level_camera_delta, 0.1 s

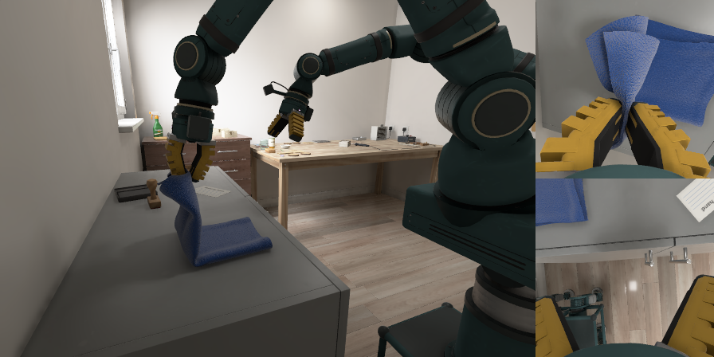R 40 77 748, -35 92 -17, -43 0 90, 87. L -147 116 482, -16 98 -7, 89 18 42, 2. Camera 1107, 0 25 97, 100 0 0

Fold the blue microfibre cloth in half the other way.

R500500500 L500500500500500500501
